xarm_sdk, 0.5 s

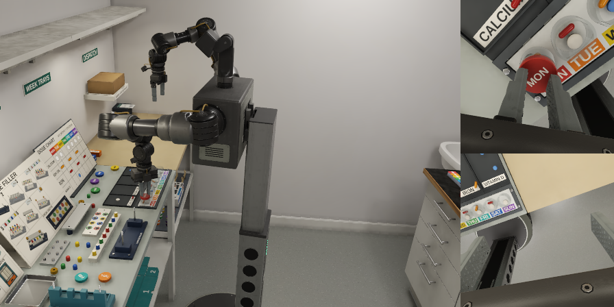R 484 -446 1287, 0 0 -100, 0 -100 0, 110. L 401 -9 961, 0 0 -100, -75 -66 0, 22. Base. Camera -251 1592 1932, 15 -90 -41, -98 -19 5
right.set_servo_cartesian([484.2, -446.4, 1287.3, -180.0, 0.0, 0.0])
right.set_gripper_position(850)
left.set_servo_cartesian([401.1, -8.6, 961.0, -179.9, -0.1, -48.9])
left.set_gripper_position(170)
base.move(0.0, 0.0, 0.0)

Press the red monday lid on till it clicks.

right.set_servo_cartesian([484.1, -446.3, 1287.3, -180.0, 0.0, -0.1])
left.set_servo_cartesian([401.4, -8.8, 943.2, -179.9, -0.1, -48.9])
base.move(0.1, 0.0, 0.0)
